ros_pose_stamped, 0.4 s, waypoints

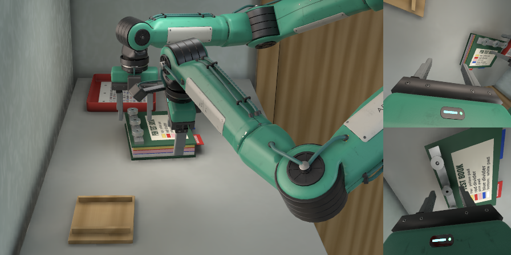R 719 -199 73, 0 0 -100, -100 -10 0, 60. L 605 30 122, 9 -37 -93, 22 -90 38, 75. Base. Camera 538 1274 668, 2 -92 -39, -100 -4 3
right_pose: {position: {x: 0.7194, y: -0.1993, z: 0.0729}, orientation: {x: -0.740, y: 0.672, z: 0.000, w: 0.001}}
right_gripper: {position: 0.0597}
left_pose: {position: {x: 0.6052, y: 0.0296, z: 0.1223}, orientation: {x: 0.974, y: 0.115, z: 0.022, w: 0.192}}
left_gripper: {position: 0.0750}
base: {forward: 0.0000, left: 0.0000, turn_left: 0.000}

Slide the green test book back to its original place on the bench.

right_pose: {position: {x: 0.7073, y: -0.2010, z: 0.0973}, orientation: {x: -0.908, y: 0.418, z: 0.001, w: 0.001}}
left_pose: {position: {x: 0.6051, y: 0.0299, z: 0.1222}, orientation: {x: 0.974, y: 0.115, z: 0.022, w: 0.192}}
base: {forward: 0.0000, left: 0.0001, turn_left: 0.000}
